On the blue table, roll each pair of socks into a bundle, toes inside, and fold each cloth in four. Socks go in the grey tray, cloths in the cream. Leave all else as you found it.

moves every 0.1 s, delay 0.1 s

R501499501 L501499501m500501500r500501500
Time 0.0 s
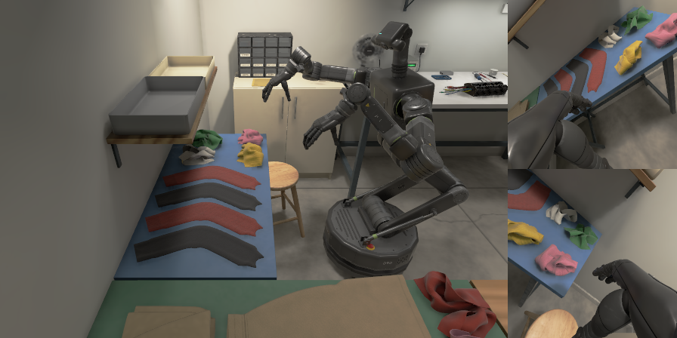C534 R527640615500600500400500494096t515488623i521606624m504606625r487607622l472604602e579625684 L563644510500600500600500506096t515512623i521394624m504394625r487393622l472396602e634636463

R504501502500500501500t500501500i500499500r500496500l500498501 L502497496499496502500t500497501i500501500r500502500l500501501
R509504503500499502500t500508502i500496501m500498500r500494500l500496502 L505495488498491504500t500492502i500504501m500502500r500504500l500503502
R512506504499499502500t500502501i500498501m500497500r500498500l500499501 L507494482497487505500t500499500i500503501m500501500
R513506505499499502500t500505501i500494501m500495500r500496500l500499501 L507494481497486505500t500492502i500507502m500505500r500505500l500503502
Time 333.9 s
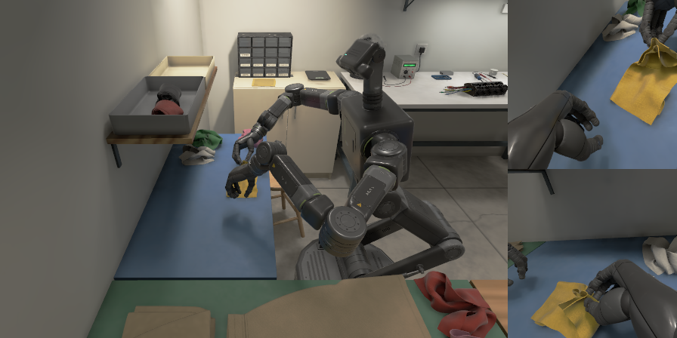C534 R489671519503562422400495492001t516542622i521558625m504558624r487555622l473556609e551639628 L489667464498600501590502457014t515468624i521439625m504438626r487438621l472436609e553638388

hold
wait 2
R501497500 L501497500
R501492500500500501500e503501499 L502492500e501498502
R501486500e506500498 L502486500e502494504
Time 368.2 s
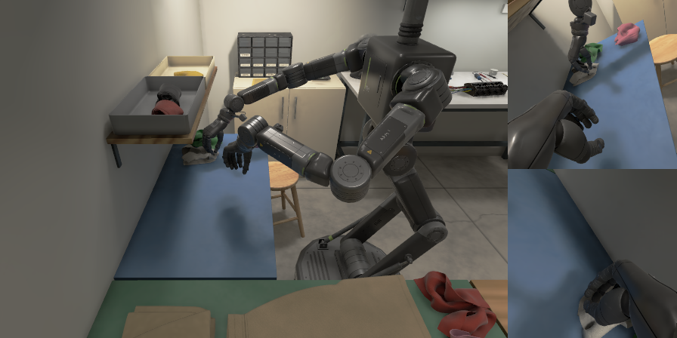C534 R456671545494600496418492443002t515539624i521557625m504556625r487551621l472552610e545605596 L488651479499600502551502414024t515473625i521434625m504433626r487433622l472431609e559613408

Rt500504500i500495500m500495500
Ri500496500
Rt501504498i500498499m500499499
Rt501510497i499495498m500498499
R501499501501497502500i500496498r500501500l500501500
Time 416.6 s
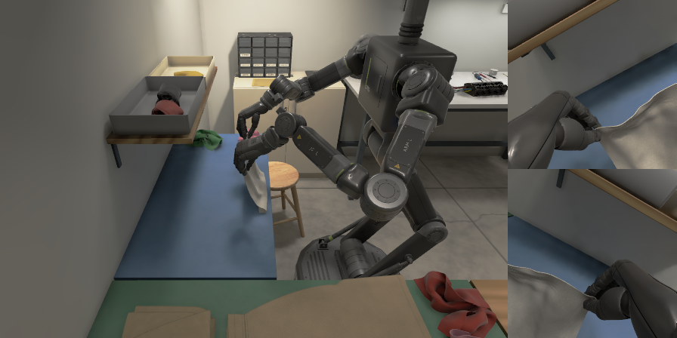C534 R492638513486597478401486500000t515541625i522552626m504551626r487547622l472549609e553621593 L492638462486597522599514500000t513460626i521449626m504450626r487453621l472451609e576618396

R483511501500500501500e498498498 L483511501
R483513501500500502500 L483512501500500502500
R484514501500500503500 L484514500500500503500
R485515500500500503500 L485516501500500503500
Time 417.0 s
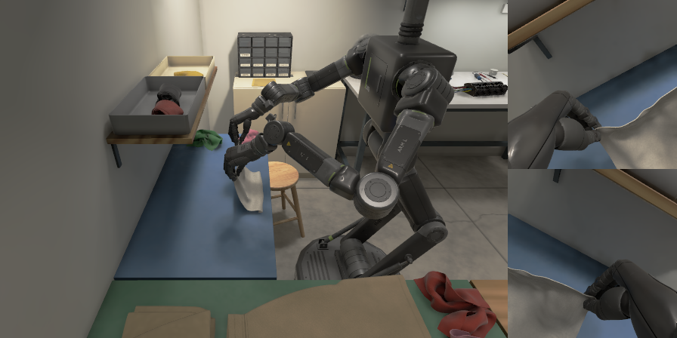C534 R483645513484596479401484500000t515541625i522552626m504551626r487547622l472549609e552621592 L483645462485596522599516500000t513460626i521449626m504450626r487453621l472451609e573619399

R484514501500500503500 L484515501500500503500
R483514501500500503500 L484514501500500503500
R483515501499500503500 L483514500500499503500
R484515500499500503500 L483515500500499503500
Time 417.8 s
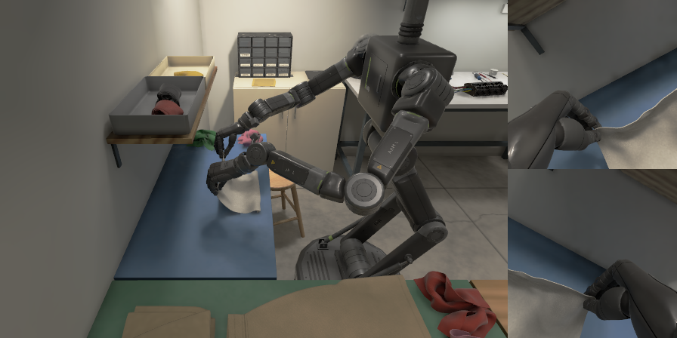C534 R468659513477595478403476500000t515541625i522551626m504551626r487547622l472549609e553624586 L468659462477595522597523501000t513460626i521449626m504450626r487453621l472451609e569625408

hold
hold
hold
hold
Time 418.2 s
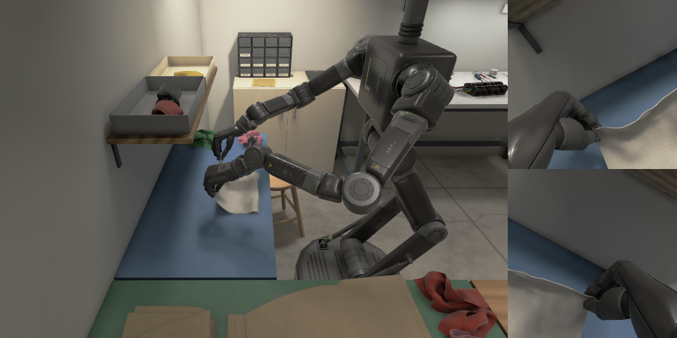C534 R466660513476595478403475500000t515541625i522551626m504551626r487547622l472549609e553624585 L466660462476595522597524500000t513460626i521449626m504450626r487453621l472451609e569625409

hold
hold
R494500502500500501500 L495500503500500502500
R488502505500500502500 L488501505
R486503506500500503500 L485502506500500502500
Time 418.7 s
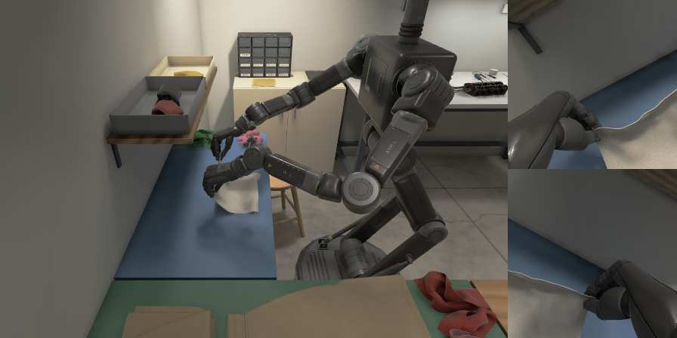C534 R464661513475594479403475500000t515541625i522551626m504551626r487547622l472549609e552624584 L464661462475594522597526501000t513460626i521449626m504450626r487453621l472451609e568626410

R485503506 L486503506500500503500
R486502506500500502500e495495498 L486503506
R488501506500500503500 L487502505500500502500e490498510
R493501504 L493500504e494498505
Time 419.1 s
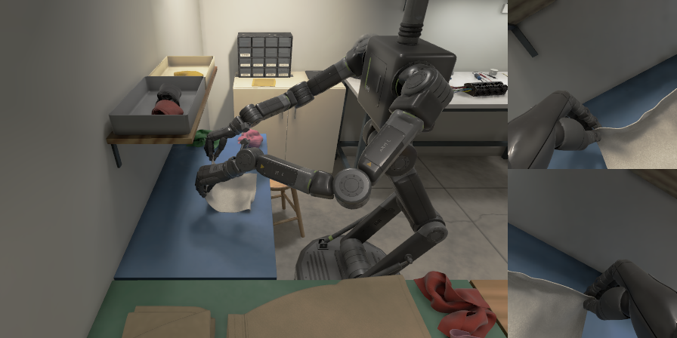C534 R458662515473594479404472500000t515541625i522551626m504551626r487547622l472549609e551623583 L458662464473594522596528500000t513460626i521449626m504450626r487453621l472451609e564626415

Le498499502
hold
hold
L501499500
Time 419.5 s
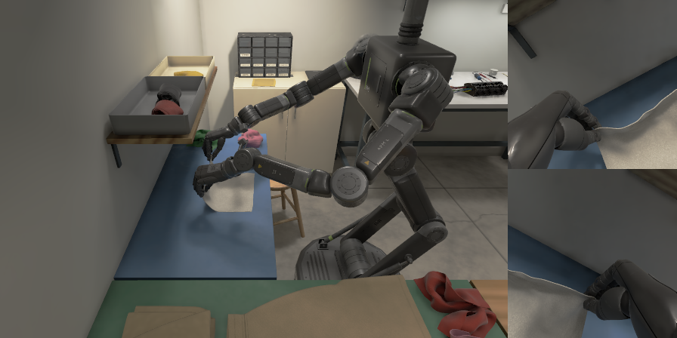C534 R456663516471593479405470500000t515541625i522551626m504551626r487547622l472549609e550622583 L456662465472593522596529500000t513460626i521449626m504450626r487453621l472451609e563625416

hold
R505498501 L505498501500500501500
R513496501499501501500 L513496501500500502500
R520495502500501502500 L519495500499500502500
R522495502500500503500 L520495500500501502500
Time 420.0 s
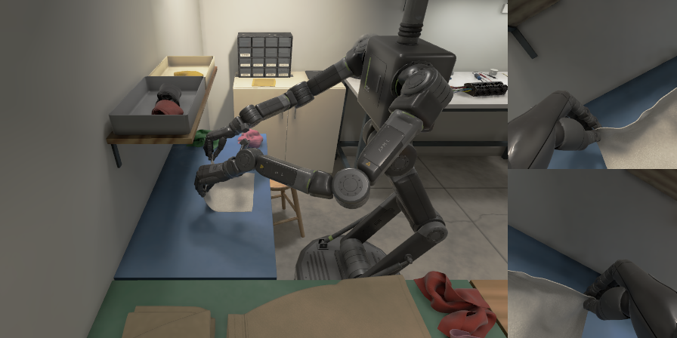C534 R458662516470593478405470500000t515541625i522551626m504551626r487547622l472549609e552624584 L458662465470593522595530500000t513460626i521449626m504450626r487453621l472451609e565627415

R521495501500500503500 L520495501500501503500
R521496502500501502500 L519495501
R521499501500501502500 L520499501500500502500
R522505501500501503500e513509509 L521504501500501504500
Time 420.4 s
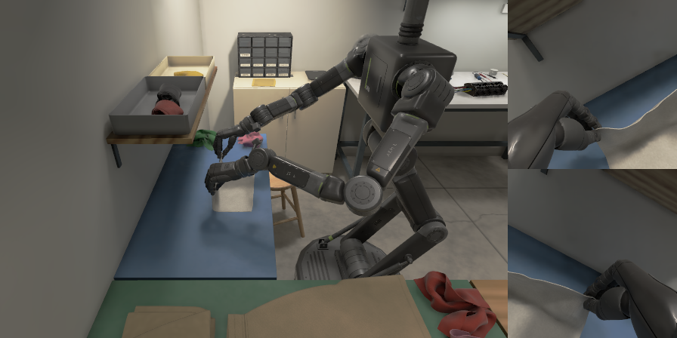C534 R467660517467592479406466501000t515541625i522551626m504551626r487547622l472549609e557628589 L467660465467592522594534499000t513460626i521449626m504450626r487453621l472451609e571629411

R523509501500500504500 L522509501500501505500
R523510501500500505500 L522510502500501504500
R523510501500500505500 L522510502500500504500e521509496
R523510501500500504500 L522510502500500505500
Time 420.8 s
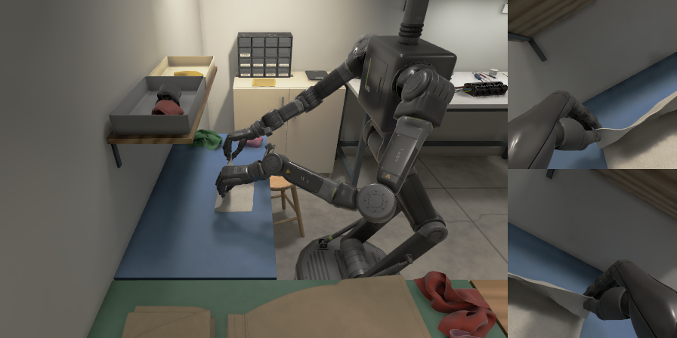C534 R476664517461590479408461502000t515541625i522551626m504551626r487547622l472549609e563632592 L475664466462590522592539498000t513460626i521449626m504450626r487453621l472451609e581634408

R522512501500501504500 L521512501500500505500
R519514501501501504500 L519513501499500504500
R518515501502501504500 L518514501499500504500
R518515501502501505500 L517515501499499504500
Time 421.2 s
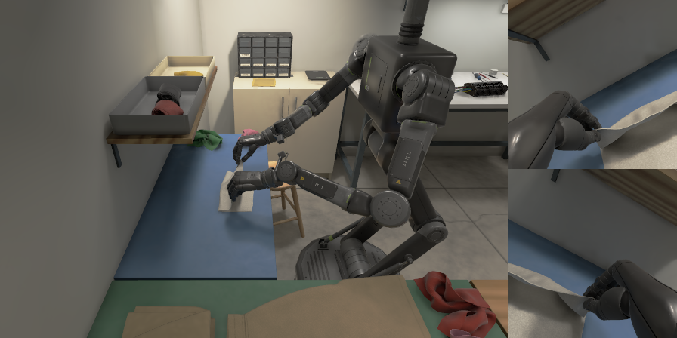C534 R485669517455587480411455502000t515541625i522551626m504551626r487547622l472549609e572638594 L484669466456587522589545498000t513460626i521449626m504450626r487453621l472451609e591638408

R518515501501501505500e515509501 L517516501498499505500
R517516501501501504500 L517515501498499505500
R514514501502501504500 L514513501499500504500
R510510500501500503500 L509510501500500503500
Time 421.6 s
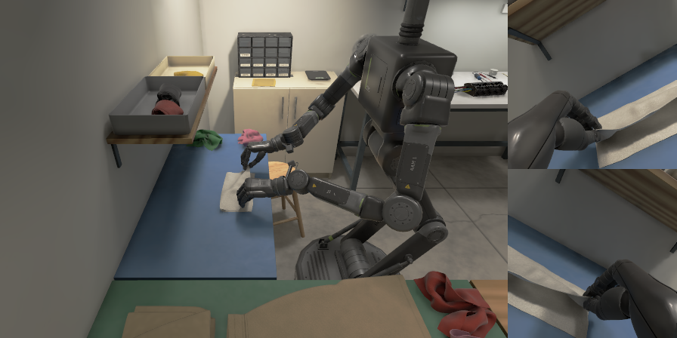C534 R492676518449585483414449502000t515541625i522551626m504551626r487547622l472549609e578642594 L491676466450585519586551498000t513460626i521449626m504450626r487453621l472451609e601644412

R506508500500500502500 L505508501500500502500
R504508501500500502500 L505508501500500502500
R504506501 L503505500
L502502501
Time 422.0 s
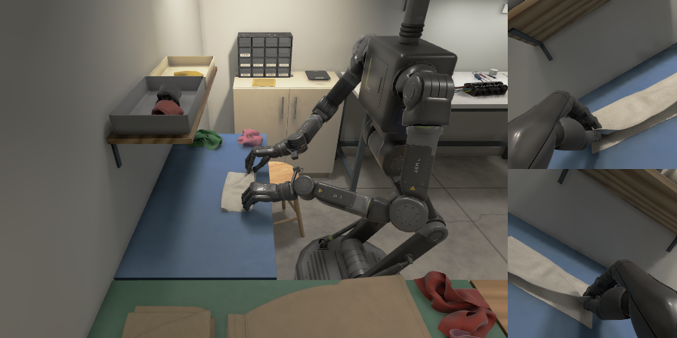C534 R496680518446583484416446502000t515541625i522551626m504551626r487547622l472549609e582644593 L494680466447583519584554498000t513460626i521449626m504450626r487453621l472451609e607647415

hold
L500500500
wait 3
R499500500
R498500500 L499499500
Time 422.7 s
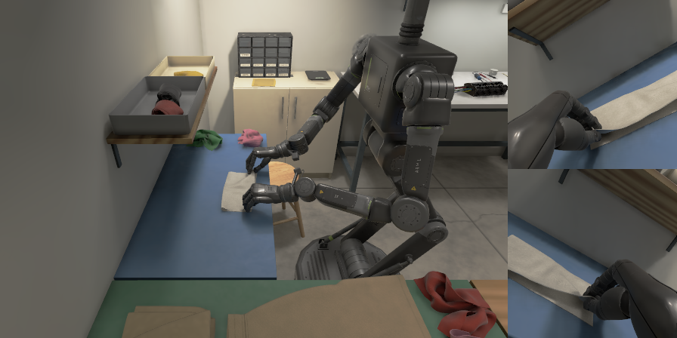C534 R496681518446582484416445502000t515541625i522551626m504551626r487547622l472549609e583644593 L494681466447582519584555498000t513460626i521449626m504450626r487453621l472451609e608647416

hold
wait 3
R500499500
R499498500t501513495i498493497m500497498r500502500l500502500 L499498501t503486495i499509497m500503498r500499500l500498500
Rt501502498i499502499m500504499r500507500l499507500 Lt502497498i500499499m500495499r500492500l499491501
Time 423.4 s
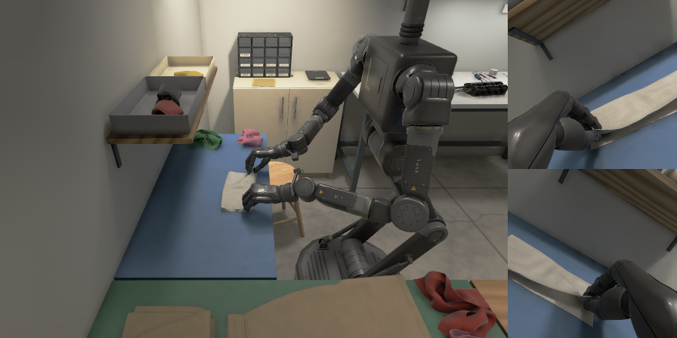C534 R496681518446582484416445502000t515541625i522551626m504551626r487547622l472549609e583644593 L494680466447582519584555498000t513460626i521449626m504450626r487453621l472451609e608647416

R499498501t500501499i499501499m500502499r500506500l501505500 L499497501t502498498m500498499r500494500l500495500
R499497501t501494500i500507500m500507500r500510500l500507500 L499497500t502504499i499492500m500492500r501493500l500492500
R499497501t501496500i500504500m500504501r500504500 Lt502500499i500493500m500498500r500498500l501499499
R499498500t501491499i500509499m500508500r500508500l499508500 L499498501t502505499i500489498m500494500r500494500l500495499
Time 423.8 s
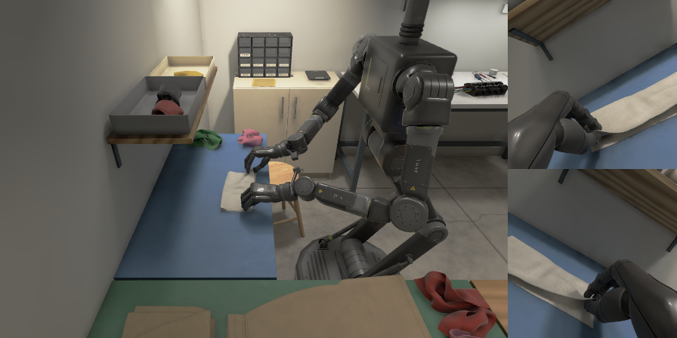C534 R495680518446582484416445502000t514540624i521554625m504554625r487554622l473555609e582644593 L494680466447582519584555498000t514461624i521448626m504447625r487446621l472445610e607647416

R500498500t500491500i500508500m500508500r500509500l499510500 L500498501t500509500i500490499m500491500r500492500l499490500
R504497500t500493500r500508500l500507500 L504497500r500491500
R509497501l501505500 L509497500i500497501r500493501l501493500
R512497501 L512497500
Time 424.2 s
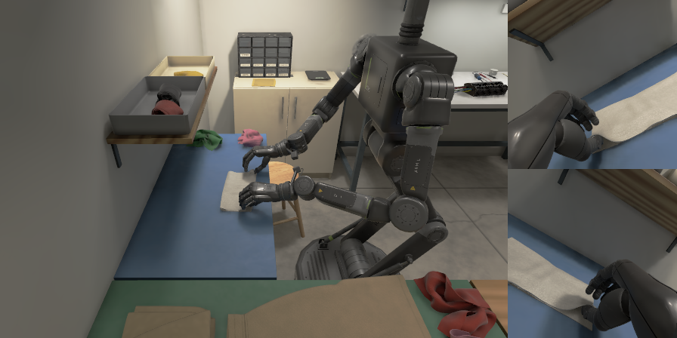C534 R496679518446582484416445502019t515530624i521564625m504564625r487564622l471565609e582644593 L494679466447582519584555498018t515469624i521436625m504437625r487438621l471435609e607647415

R512497500 L512497500
R512498500 L512497500
R512497500e504500504 L511497500
R511497500e504499504 L511497500
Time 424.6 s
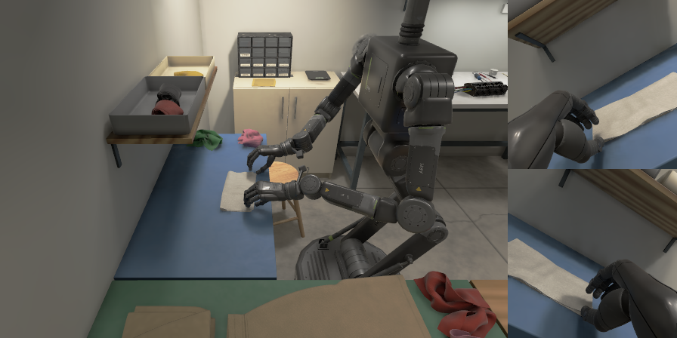C534 R501678518446582484416445502020t515529624i521565626m504565625r487565622l473567609e585645595 L499678466447582519584555498021t515471624i521436626m504435625r487435622l473433609e612646414

R509497499t500498500i500502500m500502500r500502500l500502500e503500502 L510496498499501500500i500499500
R503494496501500497500 L506493490498505497500
R496489493502499494500t500497500i500502500m500502500r500502500l500503500 L501489481497510494500t500501500m500499500r500499500l500499500
R490487490503498492500i500502500m500502500r500502500 L497485475496513493500
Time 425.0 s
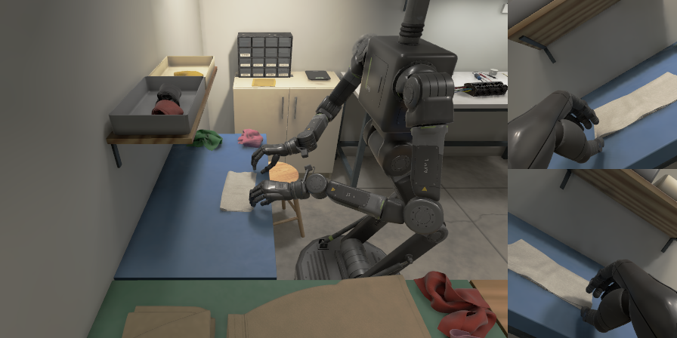C534 R504677517447583484416447502023t515528624i521566626m504566625r487567622l473568609e586645595 L504676465449583520585553495021t515471624i521435626m504435625r487435622l473433609e614643409

R490488490503498492500t500498500i500502500m500502500r500502500l500502500 L497486475496513493500t500501500i500499500l500499500
R491487490502498492500t500498500i500502500m500502500r500502500l500502500 L498486475496513493500
R492487491502498493500t500497500i500502500m500502500r500502500l500502500 L499486476496513493500t500501500i500499500m500499500r500499500l500499500
R492486492502499493500t500497500i500503500m500503500r500503500l500503500 L499485476496513493500
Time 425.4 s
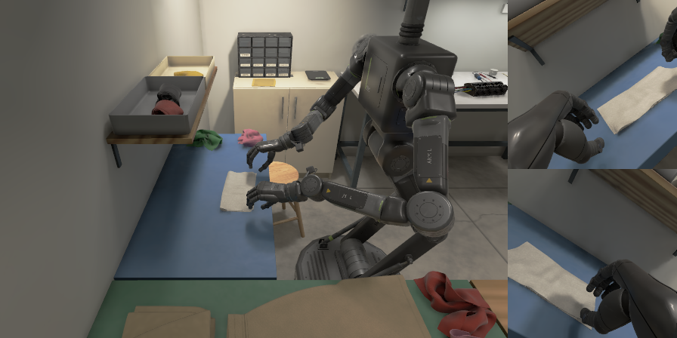C534 R501672513458589486410457497028t515526624i521568626m504568625r487569622l473571609e578642592 L503671454461589523587544475023t515472624i521434626m504434625r487434622l473432609e602623388

R492488493502499493500i500502500r500502500 L499486477496511493500
R495492495501499495500 L499491485498506496500
L500496495
L501499501500501499500
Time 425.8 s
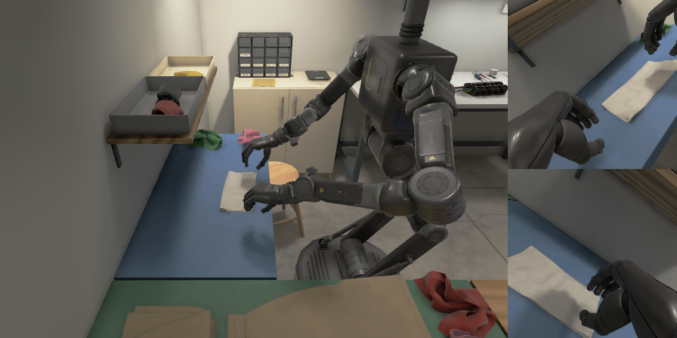C534 R498667509466593488406466495033t515523624i521571626m504571625r487571622l472573609e571640588 L503666444472593523585535461025t515473624i521434626m504433625r487433622l473431609e594602379

hold
hold
R498500495501500499500i500501500 L498498496498504499500
R495501488502500497500 L496496491497508498500
